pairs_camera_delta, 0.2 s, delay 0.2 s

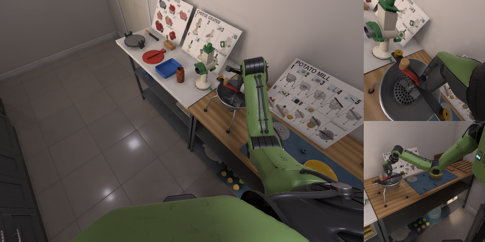R 285 -172 747, 0 52 86, 46 -76 46, 6, tips 17 32 124, 16 61 125, 6 45 63, -10 43 56. Base. Camera 1633, 0 -53 -85

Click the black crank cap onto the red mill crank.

position x=+0 y=+5 z=+8 rotation rx=-0.3 ry=-0.2 rz=+0.0 grip=-6 thumb thumb_x=+3 thumb_y=+26 thumb_z=-10 index index_x=+4 index_y=-27 index_z=-12 middle middle_x=+0 middle_y=+0 middle_z=+0 ring ring_x=+0 ring_y=+0 ring_z=+0 | base forward=+0 left=+0 turn_left=+0.0
